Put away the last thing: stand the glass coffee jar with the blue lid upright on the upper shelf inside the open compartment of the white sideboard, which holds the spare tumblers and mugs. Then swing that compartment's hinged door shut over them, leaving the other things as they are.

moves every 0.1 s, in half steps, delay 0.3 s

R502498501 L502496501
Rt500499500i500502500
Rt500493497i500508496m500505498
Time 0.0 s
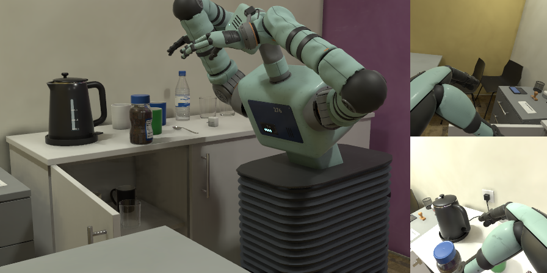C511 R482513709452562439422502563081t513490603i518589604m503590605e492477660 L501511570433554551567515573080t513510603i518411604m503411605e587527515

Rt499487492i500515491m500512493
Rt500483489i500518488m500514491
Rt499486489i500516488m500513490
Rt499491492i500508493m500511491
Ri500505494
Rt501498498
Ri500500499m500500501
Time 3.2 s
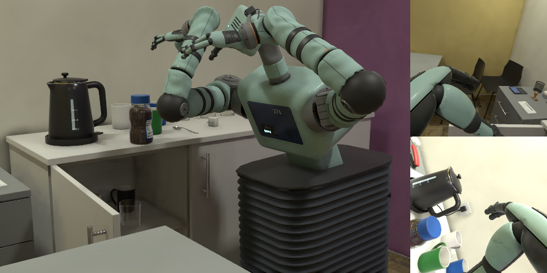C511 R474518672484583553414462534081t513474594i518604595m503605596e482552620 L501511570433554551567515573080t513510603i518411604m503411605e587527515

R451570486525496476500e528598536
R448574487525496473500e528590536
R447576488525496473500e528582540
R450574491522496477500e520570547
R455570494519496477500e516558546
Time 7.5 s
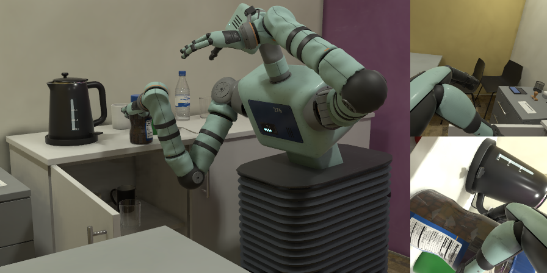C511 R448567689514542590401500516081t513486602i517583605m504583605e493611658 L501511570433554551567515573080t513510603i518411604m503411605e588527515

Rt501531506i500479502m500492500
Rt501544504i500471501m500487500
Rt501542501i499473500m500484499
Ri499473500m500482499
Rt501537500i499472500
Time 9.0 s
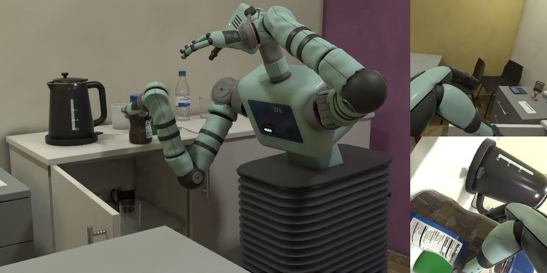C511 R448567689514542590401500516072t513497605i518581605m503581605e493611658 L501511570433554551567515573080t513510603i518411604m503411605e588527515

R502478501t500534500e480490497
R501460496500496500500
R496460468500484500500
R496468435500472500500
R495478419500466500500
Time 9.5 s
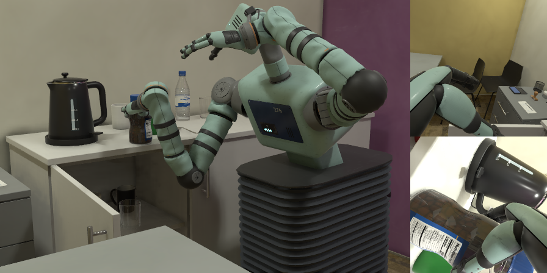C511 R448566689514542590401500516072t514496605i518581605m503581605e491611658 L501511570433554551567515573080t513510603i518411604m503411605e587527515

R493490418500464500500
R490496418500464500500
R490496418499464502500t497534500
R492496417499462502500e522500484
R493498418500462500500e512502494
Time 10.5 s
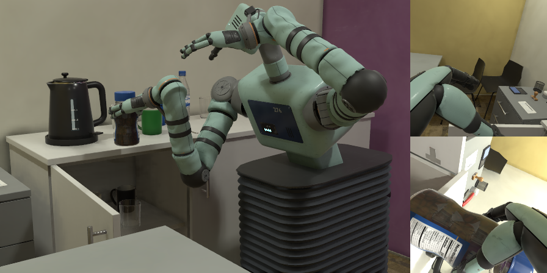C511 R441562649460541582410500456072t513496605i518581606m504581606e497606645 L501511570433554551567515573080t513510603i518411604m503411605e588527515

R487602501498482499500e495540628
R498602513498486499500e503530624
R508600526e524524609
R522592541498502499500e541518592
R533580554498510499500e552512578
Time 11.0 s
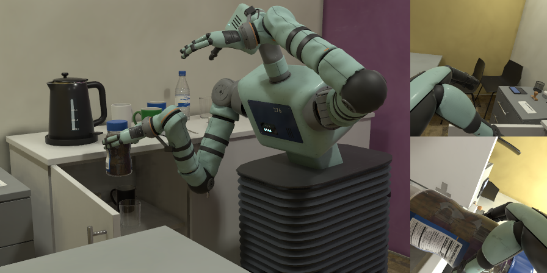C511 R436585642442541570423500437072t513496605i518581606m504581606e501618669 L501511570433554551567515572080t513510603i518411604m503411605e588527515

R539572561500516497500
R541568565501518498500t499533501m501483499
R544566565500520500500
R544564565500520500500
R544562565500520500500e556492546
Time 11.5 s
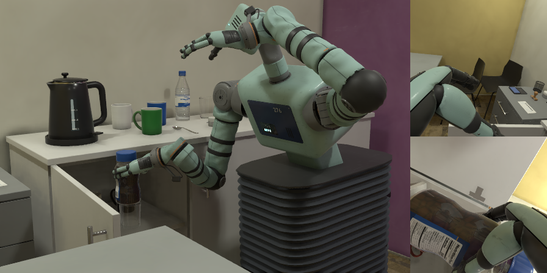C511 R443611654445542572420500440072t513496605i518581606m504581606e513623695 L501511570433554551567515572080t513510603i518411604m503411605e587527515

R544562565498520499500e552488541
R539560561500520497500e549488531
R537554554501518498500e545490523
R531544545500514500500
R526534536500510500500
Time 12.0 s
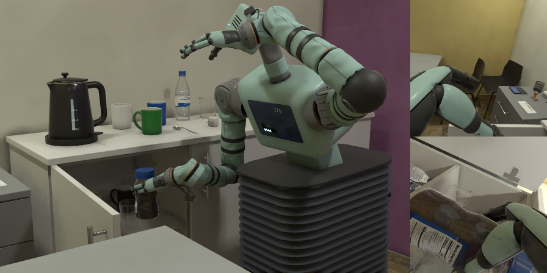C511 R455630672459542581411499455073t513495605i519580606m505581606e531621710 L501511570433554551567515572080t513510603i518411604m503411605e587527515

R518522526500508500500
R513512517500506500500
R507502508t500533501i498473499
hold
hold
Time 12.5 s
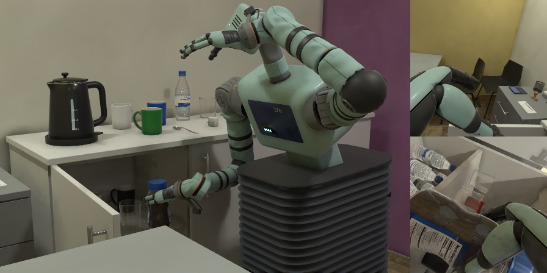C511 R463643684469542585406500467073t512495605i519580606m505580606e540618715 L501511570433554551567515572080t513510603i518411604m503411605e587527515

hold
hold
R501494498
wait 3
R501496508500506500500e495502496
R501498518500514500500e492504494
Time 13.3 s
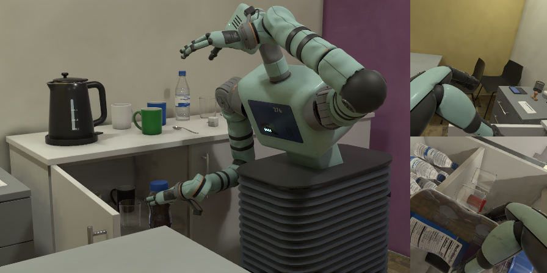C511 R464643685471542586405500468072t513495605i518580606m505580606e541618715 L501511570433554551567515572080t513510603i518411604m503411605e587527515

R500498530500520500500e492506491
R500498537500526500500e490506490
R499498539502528501500e488506486
R498498540502530501500e495508479
R498500543502530501500
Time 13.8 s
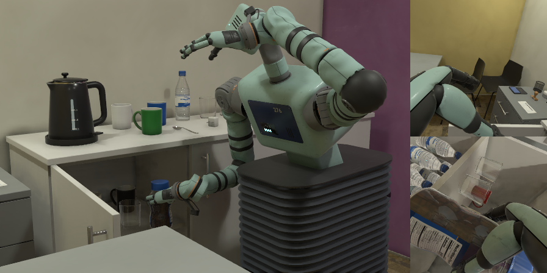C511 R464644690481542589402500479072t513495605i518580606m505580606e540619714 L501511570433554551567515573080t513510603i518411604m503411605e587527515

R500500544503530500500
R498500543503530500500
R496500542502528501500
R494502545502526501500
R491506546500524500500
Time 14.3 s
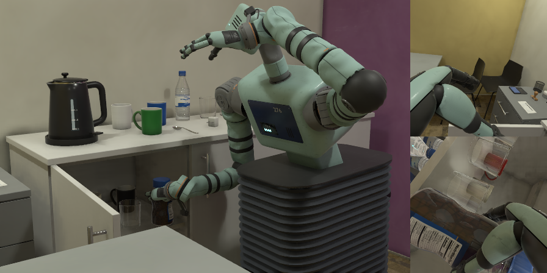C511 R464645703507540591400499508072t513495605i518580606m505580606e540620709 L501511570433554551567515573080t513510603i518411604m503411605e587527515

R489506542500520500500
R490506535502516501500
R491504526502512501500
R494500518500508500500
R496498509
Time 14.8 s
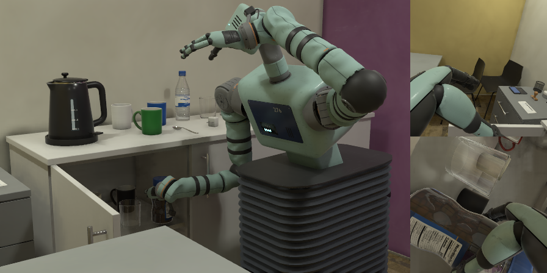C511 R463648715528539588405499531072t513495605i518580606m505580606e538622704 L501511570433554551567515573080t513510603i518411604m503411605e587527515

hold
hold
R503494500
Re495500506
R500500500
R500504500
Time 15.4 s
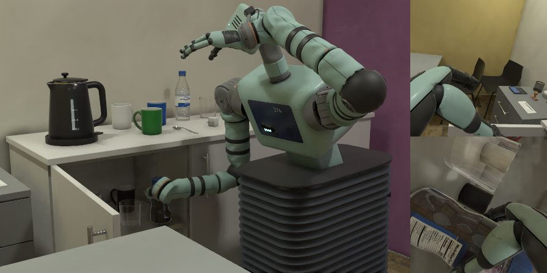C511 R461649718532539586407499536072t513495605i518580606m505580606e535623704 L501511570433554551567515572080t513510603i518411604m503411605e587527515

R501506498
R503508500t500532501i499472499m499483499
R502494501
hold
hold
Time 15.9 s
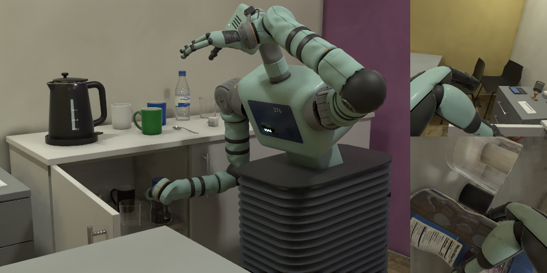C511 R461650718532539586407498536072t512495605i517580606m504580606e535623704 L501511570433554551567515573080t513510603i518411604m503411605e587527515

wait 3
Rt500520503i499484501m500491500
Rt500503501i500497501m500498500
Rt500499499i500501500m500501500
R502498501t500500499i500501500m500501500
R502498501t499499499i500501500m500502500
Rt499498499i500501500m500502500
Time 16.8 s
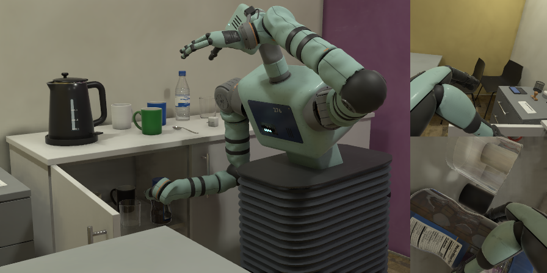C511 R461650718532539586407499536075t513493604i518580606m504580607e535623704 L501511570433554551567515573080t513510603i518411604m503411605e587527515

Rt498492497i500509497m500511498
Rt500492497i500513495m500512497
Rm500510497
Rt501498499i500505498
hold
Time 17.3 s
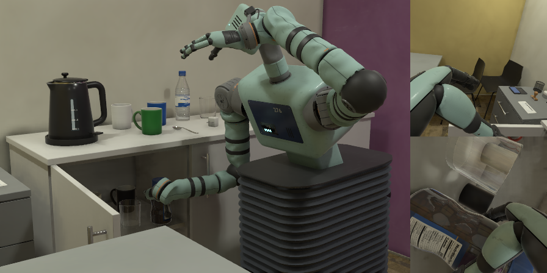C511 R462650718532539586407499536081t513490603i518585605m504585606e535623704 L501511570433554551567515573080t513510603i518411604m503411605e587527515

Ri500499500m500500499
Rm500500499
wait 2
R497486483 L488508496496502499500t500498500i500501500m500501500
R496474465 L473524490491502496500t500492502i500505501m500503500
R495468452 L455540480485502494500t500496501i500504501m500505500
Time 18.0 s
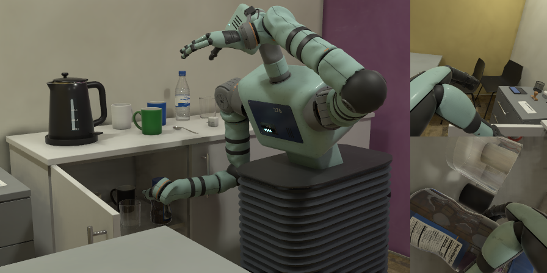C511 R462650718532539586407499536081t513484600i518594601m504594603e535623704 L501511570433554551567515572080t513510603i518411604m503411605e587527515

R497468443497498500500t500501501i500499501 L442550475480504493500t500489502i500507502m500503500
R512488447488494496500t500503501m500499500 L436558473479506492500t500498500i500503500
R529514454477488491500t500502501m500499501 L433560473478506493500t500496500i500504500m500505500
R537530463472486487500t500503501i500498501 L433560473478506493500i500502499
R541538471471486486500t500506502i500496501m500498501e536494512 L431562472476506492500t500498500i500503500m500507500
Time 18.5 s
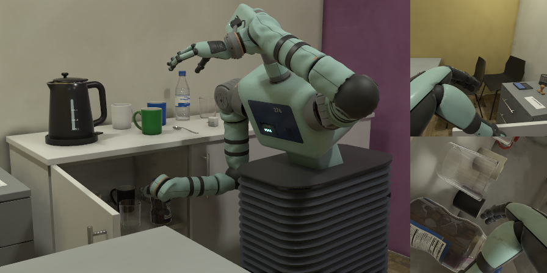C511 R460644707531540586406499535081t513484600i518594601m504594602e533624697 L491520566437562547570520569076t513504605i518416606m503415605e583531515

R543542472469486488500t499500500i500498501m500499500e532490524 L431562472476504492500t500497500i500504500m500505500
R542544474469486488500t500503501i500497501m500498500e526490536 L430562474476504492500t500494500i500505500m500507500
R542544474468484486500t500498499i500502499m500499500e515488548 L431562472476504492500t500492500
R542544474468484486500t500505502i500498501m500498501e506486556 L430562471476504492500t500496500i500506500m500507500
R545544476468486486500t500499500i500501500m500501500e499482562 L430560474478506493500t500497500
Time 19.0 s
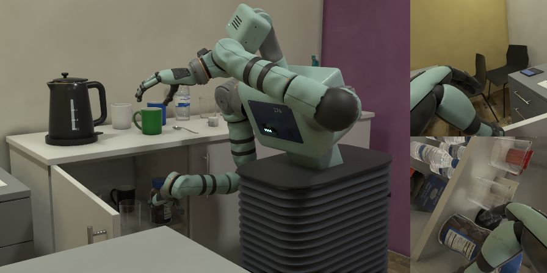C511 R470653697526558577404517520081t513489602i518591603m504593603e543623698 L472538557445576535576528559065t513500605i518422606m503421605e572537516

R550546482469488485500t500506502i500496502m500499501e494478570 L430562474478506493500t500495500i500507500m500507500
R564546497474490481500t500498500i500500501e501472570 L431562472476504492500t500491500
R579544514479492477500t500501500i500499500m500499500e518466560 L431562472476504492500t500491500i500506500m500507500
R585534533488498479500t500515503i499488503m500491502e533464549 L431560472476504492500t500491500i500505500
R585526550498502479500t500505501i500496501m500496501e540466540 L431562472475506494500t500496500i500507500m500507500
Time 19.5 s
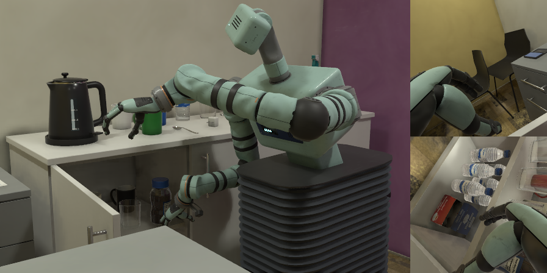C511 R482667689525575562405532499081t513491603i518590604m504592604e545618715 L452557549453586521582533548050t513492605i518430605m504430605e558543521

R583518559505504479500i500498500m500497501e540466530 L431564472476506495500t500496500
R584514562509506482500t500499499m500495500e541466525 L436564473479504495500t500495500i500506500m500505500
R583512563511506481500m500495500e536466522 L447568478482502494500t500495500i500506500m500505500
R583512563511506481500t500504500e532468521 L457576481484502495500t500494499i500506500m500505500e451528561
R576512558512506484500i500503498m500495500e527470517 L472574487488502499500t500495498i500503499m500502499e462530552
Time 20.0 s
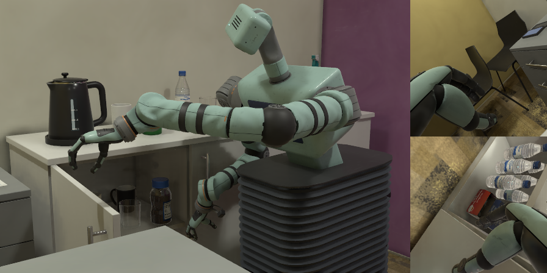C511 R506676699538573557414550494073t513498605i518580607m504586605e555607728 L432576540461592503587535535030t513482605i518439605m504439605e543548532

R570510554511506485500t500504500i500502499m500495500e522474514 L486572492t501485495i500509497m500504498
R558506543508504486500i500505499m500499500 L494562495t500499500i500502500m500501500
R547506534505502489500t500513500i500499500m500497500 L498552499t500493498i500506498m500503499
R534504525505502494500t500501500i500506498 L502536501t501488496i499509497m500505499
R521500515504502495500i500499499 L502520501t499505502i500497501m500500501
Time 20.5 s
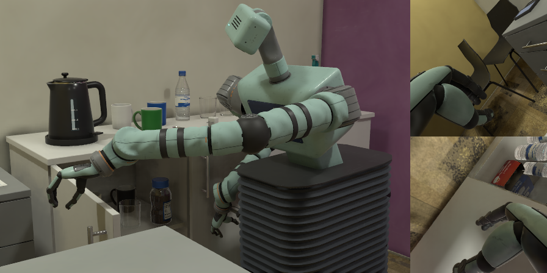C511 R528679715552559561423564505066t513501605i517579607m504578605e564598734 L422597535465593493589535529014t513473603i518447604m504445604e532556546

R511498508t500497500i500496499m500499500 L504508501
Rt500511499i500495501m500496499
Rt500499500i500501500m499500500 Lt500505501
Ri500498499m500501500 L504496501
hold
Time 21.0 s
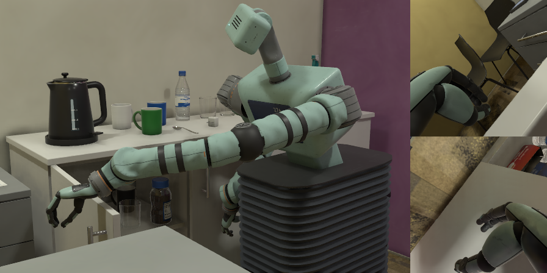C511 R536681721557553562427568508061t513504605i517580606m504576605e566594736 L421607535465593493589536529009t513470604i517449605m504448605e530561551

hold
hold
hold
L506494502
L509492502
L510492503
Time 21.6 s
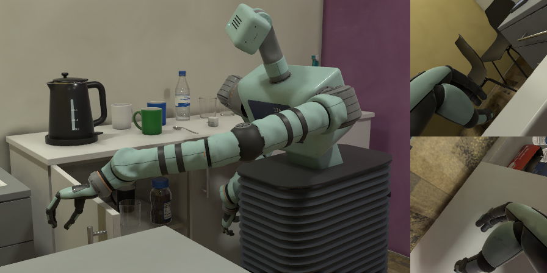C511 R536681721557553562427568508059t513504605i517575605m504576605e566594736 L421607535465593493589536529016t513475605i518446605m504447605e530561551

hold
hold
L522496511498506499500
L541496522498512499500
L559496531500518500500
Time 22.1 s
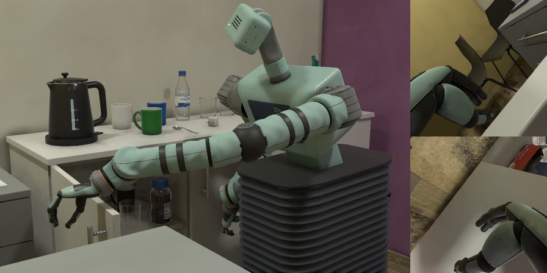C511 R536681721557553562427568508059t513504605i517575605m504576605e566594736 L421606535465593493589536529016t513475605i518446605m504447605e531561549

L574496542502522501500
L581498552503526500500
L585498557501530498500
L584498564501534498500
L582498570501536498500
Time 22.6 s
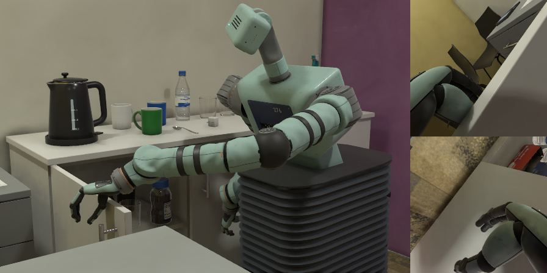C511 R536681721557553562427568508059t513504605i517575605m504576605e566594736 L435606543464593497592536515016t513475605i518446605m504446605e542562535

L579498575501536498500
L574498579503534500500
L568498582503534500500
L565498587501536498500
L560498591501536498500
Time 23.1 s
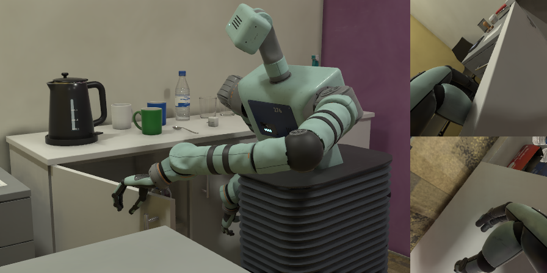C511 R536680721557553562427568508059t513504605i517575605m504576605e566594736 L457606562465593508592536486016t513475605i518446605m504446605e558560523

L556498593501534498500
L548498597501534498500
L543498601501530498500
L537496604500526500500
L530496604500524500500
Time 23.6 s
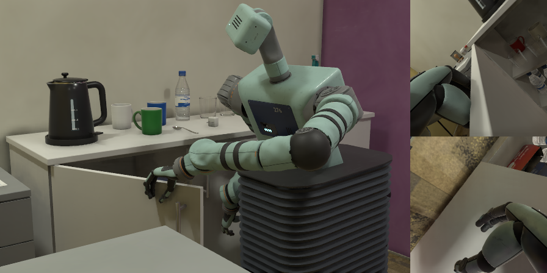C511 R536680721557553562427568508059t513504605i517575605m504576605e566595736 L473606586469593519583536458016t513475605i517446605m504446605e561559521

L524496602502520501500
L519498603503518502500
L510498604503516502500
L504496602503516502500
L499496599503516502500
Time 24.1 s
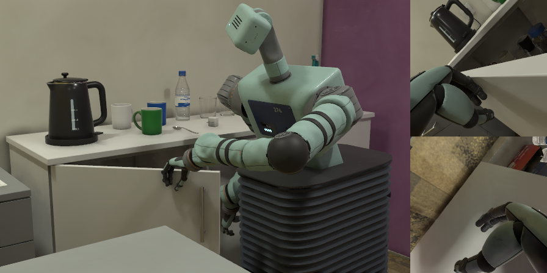C511 R536680721557553562427568508059t513504605i517575605m504576605e566595736 L482606615474593526572537441016t513475605i518446605m504446605e551563528

L495496595503514502500
L491496587503512502500
L488496581500510503500
L487498572500508503500
L484496565503506502500
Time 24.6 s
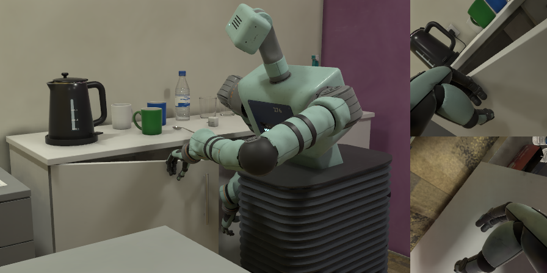C511 R536681721557553562427568508059t513504605i517575605m504576605e566595736 L481606643477592532562539432016t513475605i518446605m504446605e536568544

L483496560
L483496554503500502500
L483496550
L484496545e488510546
L484496543500500503500
